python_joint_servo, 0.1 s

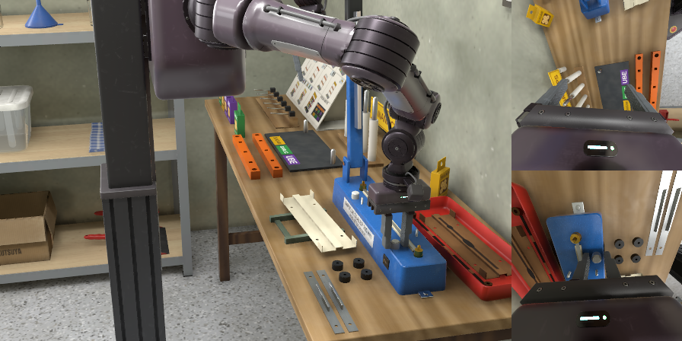R joints 85 55 -118 107 -59 -12 50, 399 -255 78, 0 0 -100, -100 0 0, 27. L joints 134 79 -132 126 -74 4 -150, 411 303 281, 19 -11 -98, -94 27 -22, 110. Torso joints 790. Base. Camera -105 -1372 726, 18 91 -38, 98 -20 -1
right.servo_j([1.487, 0.958, -2.063, 1.871, -1.038, -0.206, 0.869])
right.gripper.move(0.027)
left.servo_j([2.334, 1.371, -2.295, 2.206, -1.295, 0.062, -2.616])
left.gripper.move(0.110)
torso.move(0.790)
base.move(0.000, 0.000, 0.000)

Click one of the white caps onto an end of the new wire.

right.gripper.move(0.000)
